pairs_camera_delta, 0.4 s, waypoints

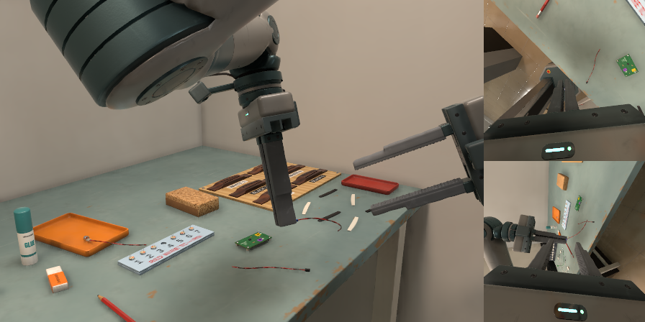R 178 34 597, -88 34 33, 36 93 1, 55. L 61 79 616, 19 98 0, -21 4 98, 4. Camera 1167, -1 -96 -28

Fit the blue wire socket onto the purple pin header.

R: position x=-36 y=+29 z=-4 rotation rx=-5.9 ry=-5.2 rz=+2.0 grip=-29 | L: position x=+44 y=-13 z=-35 rotation rx=-8.6 ry=-17.3 rz=-7.9 grip=-4
